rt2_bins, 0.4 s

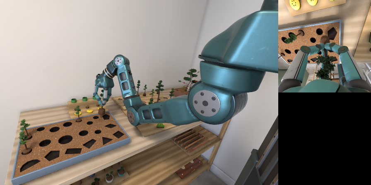R 579 -104 135, 4 10 -99, -90 -43 -8, 2, tips 0 -9 152, 8 4 152, -10 6 152. Base. Camera 94 365 477, 46 -81 -37, -84 -53 10

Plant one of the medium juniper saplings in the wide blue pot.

0 144 203 126 124 133 178 255 128 128 128 128 128 128 128 128 128 128 128 128
